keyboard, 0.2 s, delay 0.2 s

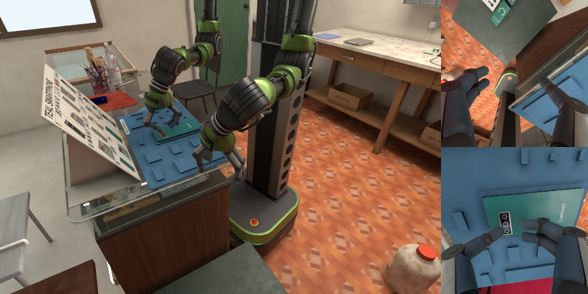R -209 462 756, 8 100 4, 86 -9 50, 25, tips 0 -25 134, 12 18 130, -12 17 130. L -17 445 494, 0 100 0, -92 0 38, 85, tips 0 52 145, 12 -50 146, -12 -50 146. Base. Camera 501, -2 59 81, 100 3 0

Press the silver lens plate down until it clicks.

R> a6 r5 w41 k1 e2 j1 z10
